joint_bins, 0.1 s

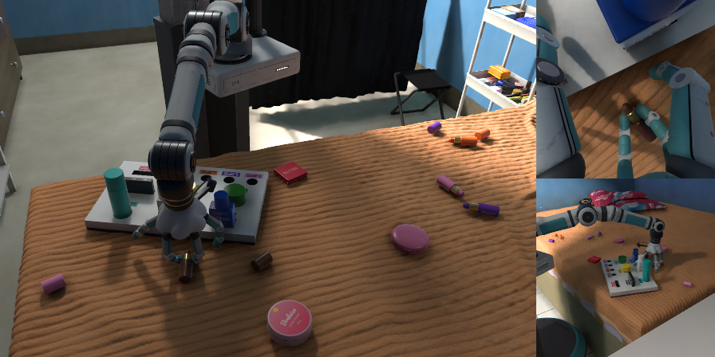R joints 41 70 40 -1 76 -7, 600 -475 669, -7 5 -100, 82 -56 -9, 97, tips 0 -123 124, 62 -20 147, 15 17 146, -15 18 146, -112 -36 130. Torso joints 464. Base. Camera 1283 -781 1398, -64 49 -59, 61 80 1

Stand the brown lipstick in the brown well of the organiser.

128 128 128 128 129 128 132 128 128 128 128 128 128 128 128 128 128 128 128 128 128 128 128 128 128 128
